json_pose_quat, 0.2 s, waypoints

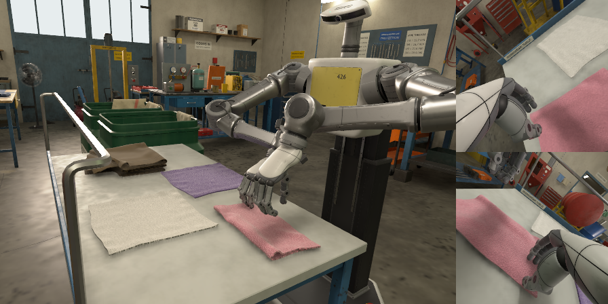R 497 55 826, 8 -1 -100, 100 -2 8, 33, tips 14 26 134, 25 76 135, 7 76 135, -11 76 131. L 595 243 923, -26 0 -96, -96 0 26, 33, tips 15 -26 134, 25 -75 135, 7 -76 135, -11 -76 131. Base. Camera 1075 747 1236, -53 -80 -26, -84 54 4
{"right": {"position": [0.497, 0.055, 0.826], "rotation": [0.032, 0.715, 0.698, 0.028], "gripper": 0.033, "thumb": [0.014, 0.026, 0.134], "index": [0.025, 0.076, 0.135], "middle": [0.007, 0.076, 0.135], "ring": [-0.011, 0.076, 0.131]}, "left": {"position": [0.595, 0.243, 0.923], "rotation": [0.096, 0.701, -0.701, -0.092], "gripper": 0.033, "thumb": [0.015, -0.026, 0.134], "index": [0.025, -0.075, 0.135], "middle": [0.007, -0.076, 0.135], "ring": [-0.011, -0.076, 0.131]}, "base": [0.000, 0.000, 0.000]}

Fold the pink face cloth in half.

{"right": {"position": [0.497, 0.054, 0.824], "rotation": [0.030, 0.715, 0.698, 0.028], "thumb": [0.015, 0.026, 0.134], "middle": [0.007, 0.075, 0.135], "ring": [-0.011, 0.075, 0.131]}, "left": {"rotation": [0.096, 0.701, -0.701, -0.093], "middle": [0.007, -0.075, 0.135], "ring": [-0.011, -0.075, 0.131]}}
